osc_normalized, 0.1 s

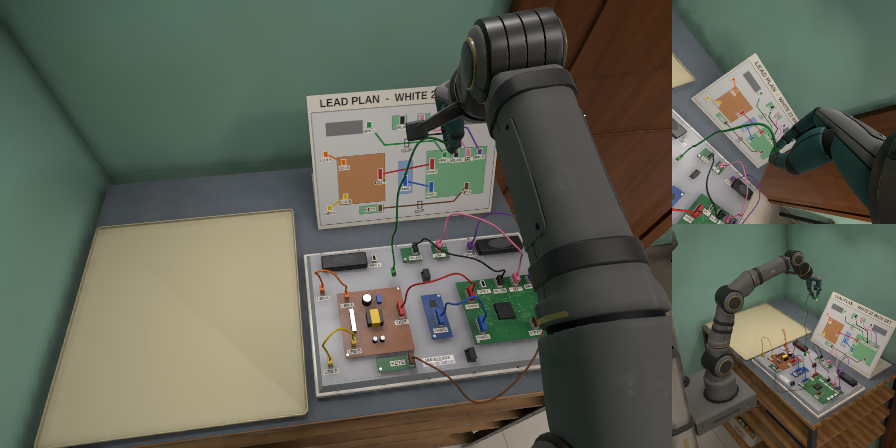R 543 -32 1239, 0 -20 -98, 100 -1 1, 2, tips 13 29 104, 13 50 105, 5 38 52. Base. Camera 161 167 1601, 58 -7 -81, -12 -99 0

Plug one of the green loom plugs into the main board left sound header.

[-0.003, -0.020, -0.007, 0.000, 0.000, 0.000, 1.00, 0.000, 0.000, 0.000, 0.000, 0.000, 0.000, 0.000, 0.000, 0.000, 0.000, 0.000, 0.000]
